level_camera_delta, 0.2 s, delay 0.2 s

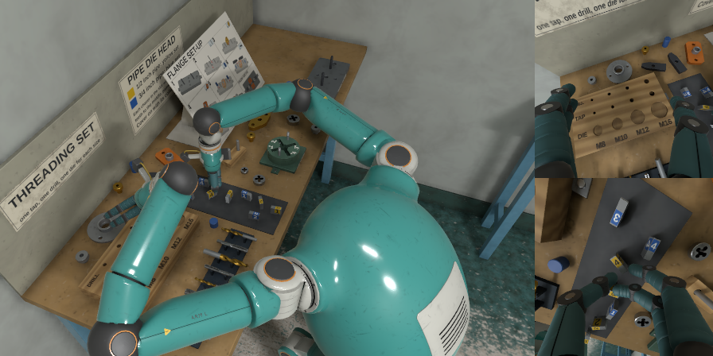R -150 930 822, 0 100 -1, -13 1 99, 4, tips 0 -17 145, 12 14 147, -12 -8 133. L -300 781 630, -56 75 36, 66 14 74, 126, tips 0 75 145, 12 -74 147, -12 -74 147. Base. Camera 980, 0 74 67, 100 0 0

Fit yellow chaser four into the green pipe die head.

R499517499500500500499t500500500i500501500m500500500 L500500500 B500500500
